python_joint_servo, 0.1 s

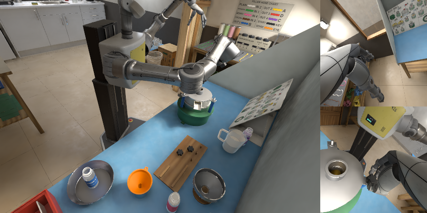R joints 91 27 -60 85 131 -103 -84, 523 47 988, 0 0 -100, -98 17 0, 23, tips 15 30 134, 26 69 135, 6 70 135, -11 44 63. L joints -28 93 76 115 103 -98 25, 385 555 1196, 0 0 -100, -100 0 0, 104, tips 9 10 133, 25 -112 135, 7 -113 135, -11 -113 131. Torso joints 611. Base. Camera 502 -834 1464, -19 74 -65, 95 30 7
right.servo_j([1.593, 0.467, -1.047, 1.483, 2.282, -1.790, -1.469])
right.gripper.move(0.023)
right.move_thumb(0.015, 0.030, 0.134)
right.move_index(0.026, 0.069, 0.135)
right.move_middle(0.006, 0.070, 0.135)
right.move_ring(-0.011, 0.044, 0.063)
left.servo_j([-0.481, 1.627, 1.333, 2.012, 1.789, -1.713, 0.433])
left.gripper.move(0.104)
left.move_thumb(0.009, 0.010, 0.133)
left.move_index(0.025, -0.112, 0.135)
left.move_middle(0.007, -0.113, 0.135)
left.move_ring(-0.011, -0.113, 0.131)
torso.move(0.611)
base.move(0.000, 0.000, 0.000)

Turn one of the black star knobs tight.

right.servo_j([1.531, 0.467, -0.961, 1.515, 2.226, -1.787, -1.346])
right.gripper.move(0.008)
right.move_thumb(0.016, 0.051, 0.127)
right.move_index(0.024, 0.056, 0.131)
right.move_middle(0.006, 0.059, 0.131)
right.move_ring(-0.011, 0.045, 0.062)
left.servo_j([-0.481, 1.629, 1.334, 2.012, 1.790, -1.714, 0.434])
